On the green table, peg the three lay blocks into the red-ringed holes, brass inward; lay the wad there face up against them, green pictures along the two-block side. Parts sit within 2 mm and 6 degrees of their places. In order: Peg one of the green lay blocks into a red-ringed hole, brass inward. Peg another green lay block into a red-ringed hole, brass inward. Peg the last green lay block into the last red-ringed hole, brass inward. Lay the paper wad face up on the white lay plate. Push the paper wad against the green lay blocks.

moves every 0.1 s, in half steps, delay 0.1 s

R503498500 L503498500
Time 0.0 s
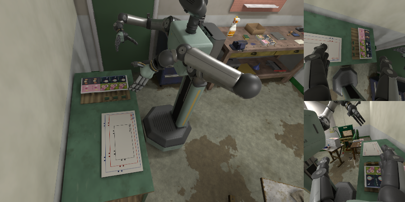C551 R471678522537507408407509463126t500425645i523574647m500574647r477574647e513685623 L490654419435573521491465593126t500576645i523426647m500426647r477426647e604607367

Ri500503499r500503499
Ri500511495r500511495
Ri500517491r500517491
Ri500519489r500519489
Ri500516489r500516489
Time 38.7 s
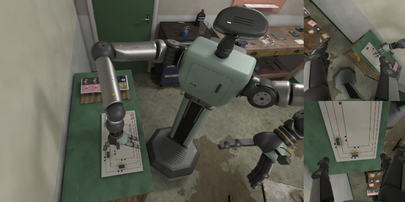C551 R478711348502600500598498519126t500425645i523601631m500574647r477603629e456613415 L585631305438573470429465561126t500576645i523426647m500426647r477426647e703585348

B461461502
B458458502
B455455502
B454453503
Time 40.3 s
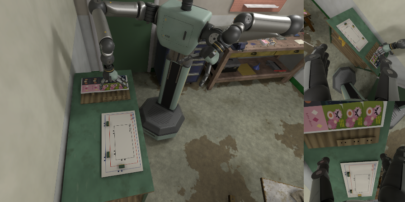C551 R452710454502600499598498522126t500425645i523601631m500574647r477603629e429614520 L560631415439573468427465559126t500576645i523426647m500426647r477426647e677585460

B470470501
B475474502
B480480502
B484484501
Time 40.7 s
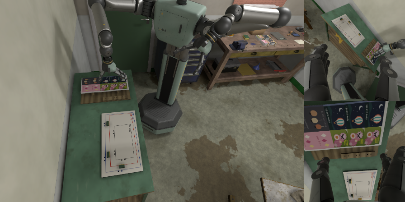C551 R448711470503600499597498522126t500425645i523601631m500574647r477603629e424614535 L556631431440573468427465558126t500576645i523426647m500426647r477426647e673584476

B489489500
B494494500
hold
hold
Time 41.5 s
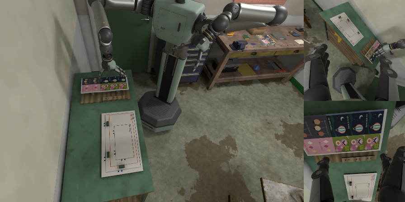C551 R447711473502600500597498522126t500425645i523601631m500574647r477603629e423614540 L556631434439573468427465558126t500576645i523426647m500426647r477426647e672585481

hold
hold
hold
hold
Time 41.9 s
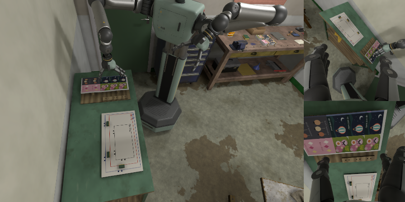C551 R447711473502600500597498522126t500425645i523601631m500574647r477603629e423614540 L555631435440573468427465558126t500576645i523426647m500426647r477426647e672585481

Ri500501499r500499501
Ri500495504r500493506
Ri500485511r500483512
Ri500478513r500476515
Ri500482510r500478512
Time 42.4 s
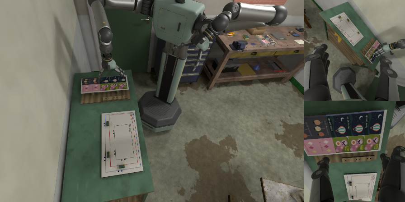C551 R447711474502600500597498522126t500425645i523589640m500574647r477592637e423614540 L555631435440573468427465558126t500576645i523426647m500426647r477426647e672585481

Ri500490504
Ri500498500
Ri500503497
hold
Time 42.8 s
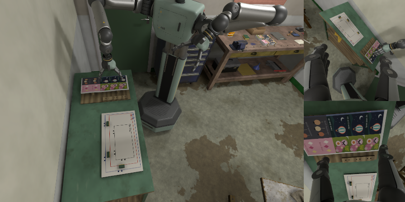C551 R447711473502600500597498522126t500424645i523571650m500574647r477574646e423614540 L555631435440573468427465558126t500576645i523426647m500426647r477426647e672585481

R498498504497504500500t500503500i500499497m500496500r500497500 L500500503507496505500t500497500i500503500m500503500r500503500
R491500508494510497500t500507500i500495498m500493500r500493500 L496504501518488514500t500493500i500507500m500507500r500507500
R484500512489518494500t500509500i500491500m500491500r500491500 L493510498534476526500t500491500i500509500m500509500r500509500
R478502517483528494500t500510500i500490500m500490500r500490500 L489514497551464538500t500490500i500510500m500510500r500510500
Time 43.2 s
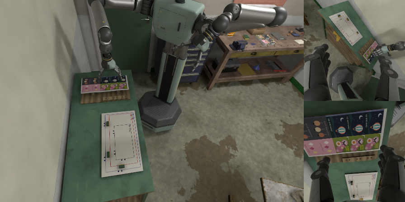C551 R446711474504600497598497517122t500429645i523569647m500568647r477569647e421615545 L555632434436571471426455550122t500571645i523431647m500431647r477431647e674591478

R472502523479536492500t500510500i500490500m500490500r500490500 L487518498559460544500t500490500i500510500m500510500r500510500
R469502523476536489500t500508500i500489500m500490500r500490500 L487518498556464541500t500492500i500511500m500511500r500511500
R469504523478536488500t500506499i500489499m500490499r500489499 L487518498552466536500t500494500i500511500m500511500r500511500
R469504523479538486500t500506500i500489500m500490500r500489500 L486520499555466534500t500494500i500511500m500511500r500511500e481658450
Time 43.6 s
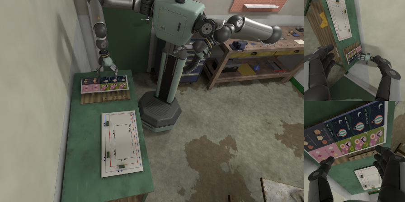C551 R440711478508598479599490492099t500440646i523556647m500556647r477556647e416620564 L552636433422559479439421503098t500560646i523444647m500444647r477444647e677618469

R469504523477540483500t500507500i500489500m500490500r500489500 L486526499559466535500t500493500i500511500m500511500r500511500e467664460
R466504522477540480500t500508500i500489500m500489500r500489500 L485532498562464536500t500492499i500511500m500511500r500511500
R463506528476542476500t500509500i500489500m500489500r500489500 L480540499570462536500t500491499i500511500m500511500r500511500
R460506531473544473500t500509500i500489500m500489500r500488500 L473544503577462538500t500491500i500512500m500512500r500512500
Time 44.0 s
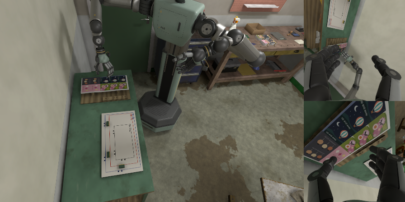C551 R433713482512591461590474466079t500447646i523542647m500543647r477543647e415626584 L548642432413545481468419451077t500553645i523458647m500458647r477458647e670652465

R459504529473542470500t500510499i500488500m500489500r500488500 L469548507579462536500t500490500i500512500m500512500r500512500
R459506529473542468500t500510500i500488500m500488500r500488500 L463556510580464535500t500490500i500512500m500512500r500512500
R460506528473540465500t500510500i500488500m500488500r500488500 L457564512582466534500t500490500i500512500m500512500r500512500
R460508528474538462500t500510500i500495500m500489500r500493500 L451570517585466531500t500490500i500506500m500506500r500506500
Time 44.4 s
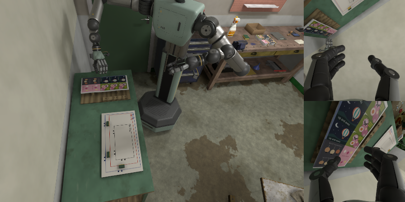C551 R424714487516578440566446447055t500457645i523529647m500530647r477529647e420630603 L540654433407532480506459409053t500542645i523472647m500472647r477472647e662675473

R459506529475536461500t500511500i500495500m500494500r500495500 L443576527586468527500t500489500i500506500m500506500r500506500
R459506529476534459500t500511500i500496500m500496500r500496500 L437580535587470524500t500488500
R457508531476530459500t500512500 L433584542584470521500t500488500
R452508533479526465500t500503499m500497499 L431586549581472518500t500497499i500503499m500503499r500503499
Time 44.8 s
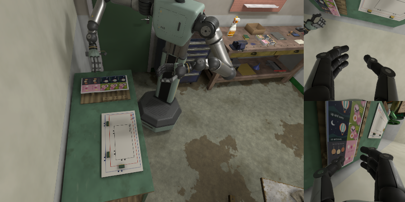C551 R415715492518561423530422446035t500469645i523522647m500522647r477522647e423631612 L527671438407527476531526409034t500530645i523479647m500479647r477479647e650694484

R444508537486518475500t500512496i500493498m500493498r500493498 L431582558574476513500t500489496i500507498m500507498r500507498e423574567
R440506538491510487500t500503500i500499500m500499500r500499500 L432582562570478509500t500497500i500500499m500500499r500500499e423566573
R442506537t500502500i500499500m500500501 L433582566568480506500t500497500i500501500m500501500r500501500e425552579
R450506529t500509498i500497499m500497499r500497499 L439580569565480503500t500492498i500503499m500503499r500503499
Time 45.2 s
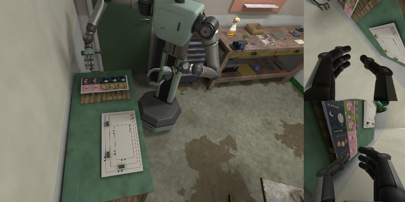C551 R404717499518550416511414451023t500477644i523518646m500517646r477517646e424632613 L513688449408531474540569440022t500523644i523483646m500483646r477483646e637705496

R461508522t500501500i500502500m500502500r500502500 L444580575561480499500t500500501i500498501m500498501r500498501
R472514514t500500501 L448580577557482497500t500500501
R486522505i500503501 L452580576550482495500
R494530497 L457582569544484495500
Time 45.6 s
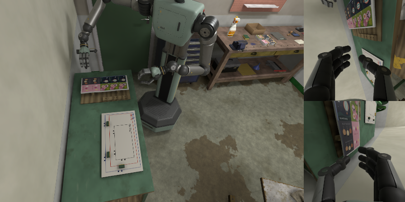C551 R393720504518550415510413451023t500479644i523519646m500519646r477519646e423633610 L498709467412543478546588489023t500521645i523481646m500481646r477481646e621713521

R500536492 L467578547530490494500
R503536489500500500500 L473574527519494497500
R506526489 L483556508
R505516493 L490538501
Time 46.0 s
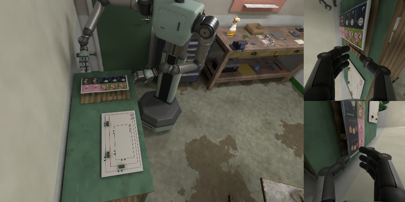C551 R393728502518550415510413451025t500478645i523520647m500520646r477520646e421636604 L491726476415550482549587510024t500522645i523480647m500480647r477480647e616712530

L499516499500500500500
hold
L503498500
hold
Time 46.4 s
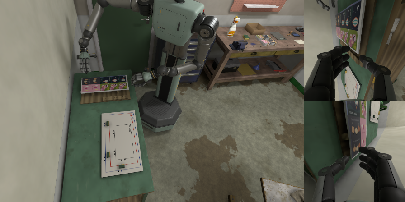C551 R393730502518550415510413451025t500478645i523520647m500520646r477520646e420637603 L490730476415550482549587510024t500522645i523480647m500480647r477480647e616712530

hold
hold
R504496499 L506496500
hold
R504496499
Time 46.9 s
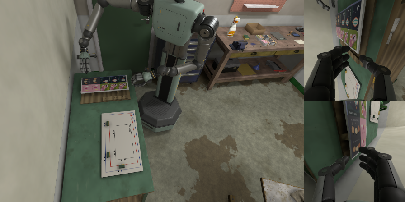C551 R393729502518550415510413451025t500478645i523520647m500520646r477520646e420637603 L490729476415550482549587510024t500522645i523480647m500480647r477480647e616712530

hold
hold
R503510492e494504481 L492512497
R505522482e489508464 L480524493
R506530473e491520460 L473534492
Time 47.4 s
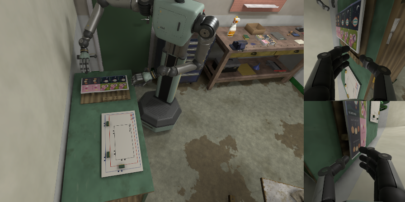C551 R394731500518550415510413451025t500478645i523520647m500520646r477520646e419638600 L489731475415550482549587510024t500522645i523480647m500480647r477480647e614713529

R506532471e493524463 L469536490500498500500
R508524471e493520463 L468528491
R510508469e496512471 L468518494
R510500469 L469506493
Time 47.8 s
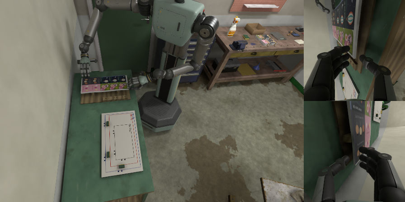C551 R395737494518550415510413451025t500478645i523520647m500520646r477520646e418642593 L481738473415550481549587511024t500522645i523480647m500480647r477480647e608713527

R510498469t500502500i500498500m500499500r500499500 L469500493t500498500i500502500m500502500r500502500
R508498471t500505500i500495500m500496500r500496500 L468498494t500495500i500505500m500505500r500505500
R508496473t500505500i500495500 L472498496i500505500m500505500r500505500
R505498485t500505500i500495500m500495500r500496500 L486498496t500495500i500505500m500505500r500505500
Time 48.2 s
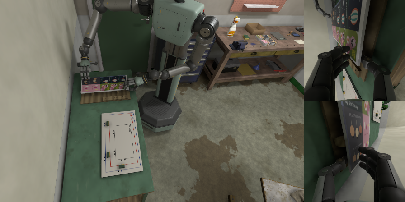C551 R396737487518550415510413451020t500480645i523518647m500518646r477518646e417643589 L474739472415550481549587511019t500519645i523483647m500483647r477483647e601714525

Rt500505500i500495500m500495500r500496500 Lt500495500i500505500m500505500r500505500
R504496502t500505500i500495500m500495500r500496500 Lt500495500i500505500m500505500r500505500
Rt500505500i500495500m500495500r500496500 Lt500499500i500505500m500505500r500505500
Rt500499500i500495500m500495500r500496500 Lt500501500i500501500m500501500r500505500
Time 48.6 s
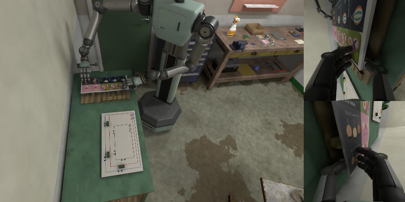C551 R396737486518550415510413451010t500485645i523512647m500513646r477514646e417643589 L473739471415550481549587511010t500515645i523487647m500487647r477488647e601714524

R503498500t500499500i500495500m500495500r500496500 Lr500505500
Ri500494500m500501500r500496501 Lr500505500
Ri500500499r500496501 L501498501t500490497i500506498m500506498r500503498
R503496500r500495500 L501496501t500482492i500511496m500511496r500506496
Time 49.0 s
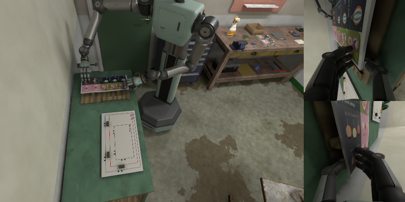C551 R396737486518550415510413451009t500484645i523508648m500511647r477509647e417643589 L473739471415550481549587511011t500516645i523487647m500488647r477494647e601714525

R503486500t500506498i500495498m500496499r500498499 L503484500t500477488i500514494m500514494r500509495
R503472500t500514494i500490497m500491497r500495497 L503470500t500481490i500514494m500514494
R504460502t500522489i500487495m500488495r500490494 L503458500m500516493
R504452502t500522489i500489496m500489496r500488494 L501448501t500484492m500517493e484500503
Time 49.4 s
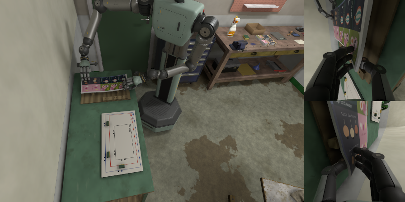C551 R397734485518550415510413451004t500487644i523503645m500508646r477508647e417640591 L472735471415550481549587511003t500509642i523492646m500488647r477502642e600714524

R503440500i500494498m500488495r500487494 L503436497m500518493
R507434499500502500500i500498500r500487494 L505432493500502500500i500510496m500518492
R520438492500506500500m500486494r500486494 L515444478500506500500
R538452485500508500500t500518491 L529464460500510500500
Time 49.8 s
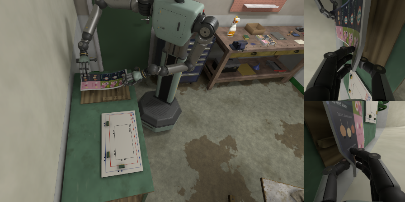C551 R398722485517550415510413451001t500490643i523497643m500509646r477508646e419635599 L472722470415550482549587510002t500508642i523493646m500488647r477503642e597714523

R556470476500512500500 L545482440500514500500
R571484468500518500500 L556494428500518500500
R580494466500520500500 L562500422500520500500
R584496464499520499500e494504481 L562500419500520500500t500485493m500519491
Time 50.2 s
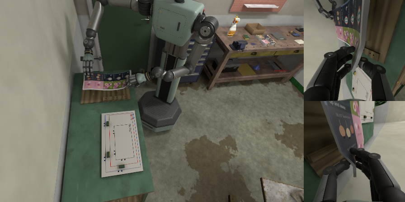C551 R410717480508550414505414450001t500490643i523497643m500508646r477508647e419634602 L482719457414550491550587505002t500508642i523493646m500488647r477503642e597714507

R580496466499520499500i500501500m500486493r500486493e492506470 L557500423500518500500
R571496471500518500500e492508467 L551500432500516500500e539476394
R555498480500514500500 L539498448499514499500e548472405
R539496486499508499500 L529498463499510499500e540474428
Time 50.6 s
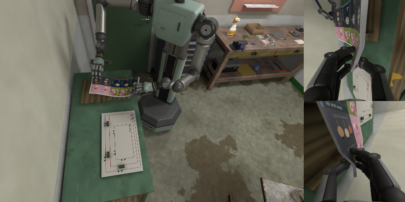C551 R426717473496550414498414450001t500490644i523498643m500508646r477508647e418636596 L494719441413550502550587499002t500508643i523494646m500488647r477503642e605709486

R522498494499504499500 L516500482e520484463
L506498497
hold
Lt500486493i500508496m500520490
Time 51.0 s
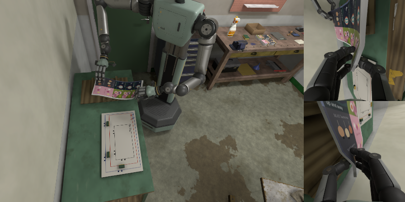C551 R429717471494550413497413450001t500490644i523498643m500508646r477507647e418636594 L496719438414550505550587497002t500508643i523494646m500488647r477503642e608707482

hold
R503496500
B500501499
B501505496
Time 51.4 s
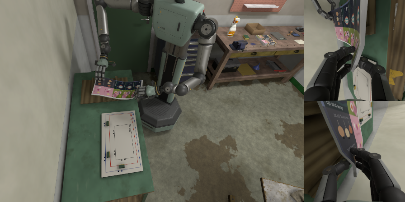C551 R429717471494550413497413450001t500490644i523498643m500508646r477507647e418636594 L496719438414550505550587497002t500508643i523494646m500489647r477503642e608707482

B502511492
Rt500517492i500501501m500485493r500485492 B503517488
B505522484
B506528480
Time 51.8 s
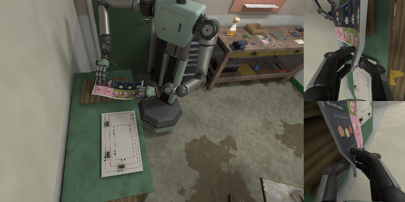C551 R431717472491550414495413451001t500489644i523499644m500508646r477507646e424636595 L497719436414550508550587495002t500508643i523494646m500489647r477503642e611707476

B507533476
R503498500500502500500 B508538473
Li500508497m500521489 B509542470
B510547466
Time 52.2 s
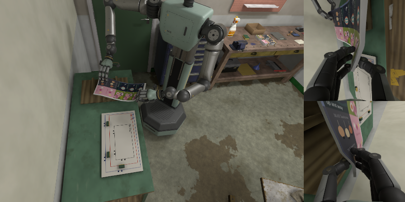C551 R437717471484550415491413451001t500489644i523499644m500508646r477507646e439636594 L499719430415550515549587491002t500508643i523494646m500489647r477503642e616707461

B511550463
B513554460
B514559457
B514562455
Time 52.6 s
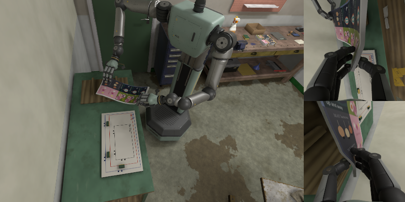C551 R444717470474550417485413453001t500489644i523499644m500508646r477507646e461636592 L501719422417550525548587485002t500508643i523494646m500489647r477503642e620707438

B515565453
B515566452
R503496500 B516567451
B517569449
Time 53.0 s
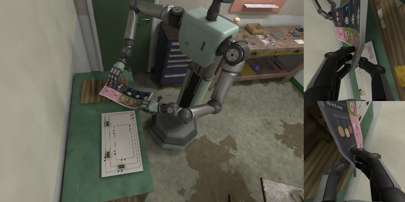C551 R454717467462550422478413455001t500489644i523499644m500508646r477507646e488636586 L503719411422550537545587478002t500508643i523494646m500489647r477503642e623707410

Lt500487494m500522489 B517571447
B517571448
B517570449
Rt500517492m500485492 B517571448
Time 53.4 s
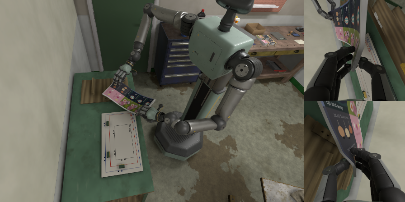C551 R461717464452550428472413459001t500489644i523499644m500508646r477507646e509636578 L503719401428550548542587472002t500509643i523494646m500489647r477503642e622707387

B517571447
B516569449
B516568451
B515565453
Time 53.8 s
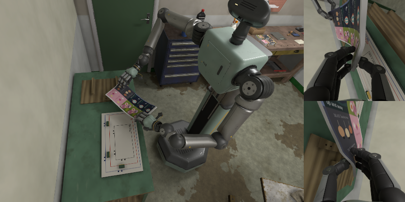C551 R471717458440550438465413464001t500489644i523499644m500508646r477507646e541636559 L500719389437550560536587465002t500509643i523494646m500489647r477503642e614707350

B514563454
B514561455
B513557458
B512553461
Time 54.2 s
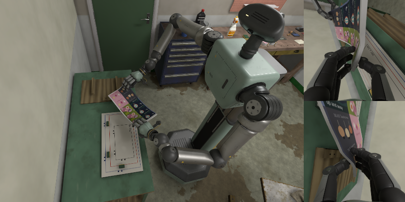C551 R477717452432550447461413469001t500489644i523499644m500508646r477507646e561636543 L497719379446550568531587461002t500509643i523494646m500489647r477503642e605707326

B511549464
B510545467
B509541470
Li500507497m500522488 B508537473
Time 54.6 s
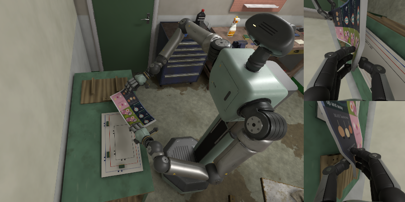C551 R481717447427550453458413473001t500489644i523499644m500508646r477507646e571636532 L494719374452550572527587458002t500509643i523494646m500489647r477503642e598707312

B507531477
B505527481
B504521485
B503515489
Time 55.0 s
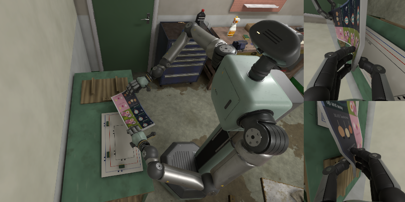C551 R484717443424550458456413476001t500489644i523499644m500508646r477507646e581636520 L492719369458550576524587456002t500509643i523494646m500489647r477503642e589707299

Rt500516492m500484491r500485492 B502509493
B501504497
hold
hold
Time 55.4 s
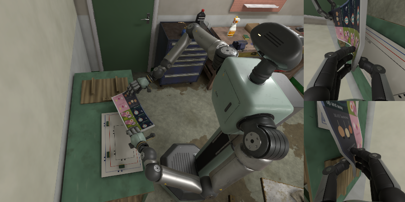C551 R484717443423550459456413477001t500489644i523499644m500508646r477507646e583636518 L491719368459550576524587456002t500509643i523494646m500489647r477503642e588707297

hold
hold
hold
R504498483500504500500 L494498484500504500500e484488477
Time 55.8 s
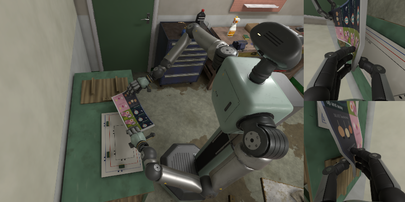C551 R484717443423550459456413477001t500489644i523499644m500507646r477507646e583636518 L491719369458550576524587456002t500509643i523494646m500490647r477503642e588707297

R504498469500510500500 L483500469500508500500e468476456
R505502446500516500500 L470504449500512500500e453462445
R505506428500518500500 L458508433500518500500t500487494m500523487e438446435
R508512414500522500500 L450514421500522500500e425428430
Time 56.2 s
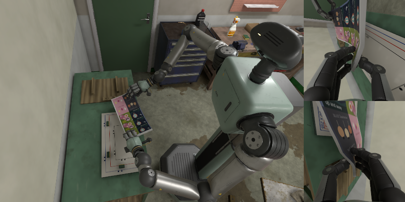C551 R485718434420550467454413481001t500489644i523499644m500507645r477507646e574640514 L485720359466550580519587454002t500509643i523494646m500490647r477503642e578699285

R509516408499524501500 L447520418500522500500e419418441
R510520413499524501500 L450522421499522501500e417412459
R508522425499520499500 L457522431499520501500e416412479
R507518445499516499500 L467516449500514500500e430426494
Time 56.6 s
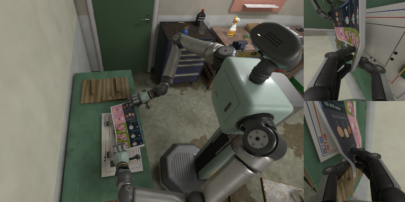C551 R486723416416550480451413488001t500489644i523499644m500507645r477507646e558651501 L474725343480550584511587452002t500509644i523494646m500490646r477503642e561681275

R507510464499510501500 L479510465500508500500e449444503
R506504483 L492504483497504500500e470470506
R504500496500502500500 Le486488505
Li500505498
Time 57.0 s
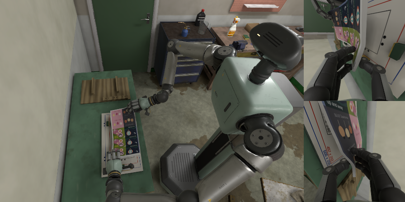C551 R487725411415550484451413491001t500489644i523499644m500507645r477506646e553655496 L471727338483550585509587451002t500510644i523494646m500490646r477503642e555674275

hold
hold
hold
L503498503
R504498502 L504496504
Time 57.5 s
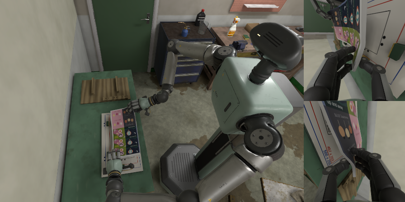C551 R486725411415550484451413491001t500489644i523499644m500507645r477507646e553655496 L471727338483550585510586451002t500510644i523494646m500490646r477503642e555674275

hold
hold
L504498502
hold
R501504499 L503504500
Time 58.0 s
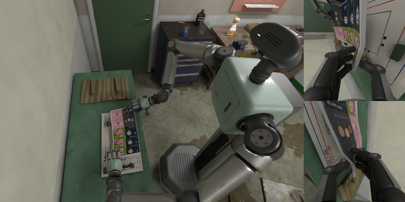C551 R487725412415550484451413490001t500489644i523499644m500507645r477507646e554655496 L471727338483550585510586451002t500510644i523494646m500490646r477503642e555674275

R503520500 L502516496e488490505
R503534500 L500528494e485488508
R501538501 L500532494e485492513
R501534501 L503530497
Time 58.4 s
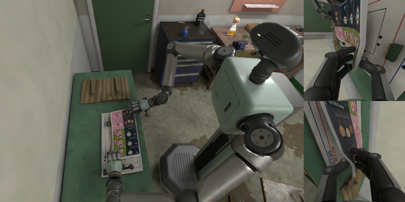C551 R486732411415550484451413491001t500489644i523499644m500507645r477506646e553658494 L470732337483550585510587451002t500510644i523494646m500490646r477503642e553673276

R504530502 L503524500
R503520500t500509497m500491496r500492497 L504518502
R504508499t500501500m500499500r500499500
R503498497500500500500t500499500i500501500m500501500r500501500 L504500502
